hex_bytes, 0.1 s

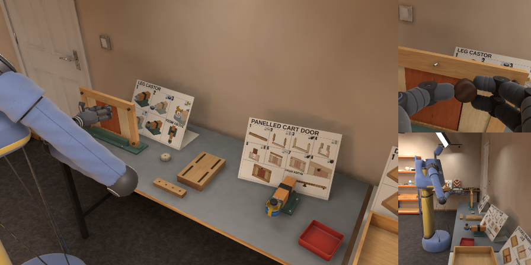R -493 842 1532, 45 12 89, 89 -10 -44, 23, tips 0 -25 158, 15 21 160, -15 20 160. Base. Camera 1101, -1 54 84, 100 2 0

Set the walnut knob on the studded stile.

81D6EC81A7A1867863F22800800800800800800800800800800800800
